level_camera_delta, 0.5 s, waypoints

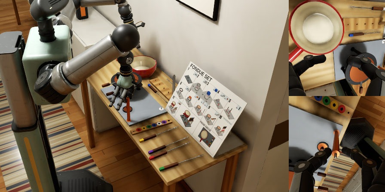R -90 975 1326, 1 100 1, -59 1 -81, 20, tips 0 -20 145, 23 101 130, 0 18 147, -23 101 130. L -55 931 1781, 26 95 -19, 35 -28 -89, 40, tips 0 30 129, 23 -102 129, 0 -28 131, -23 -99 132. Base. Camera 1135, 0 59 81, 100 1 0

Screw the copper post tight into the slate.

R501500500499369500501t500501500i500501499m500500500r500502498 L500500500500500500499t500500500i500500500m500500500r500495495 B500500500
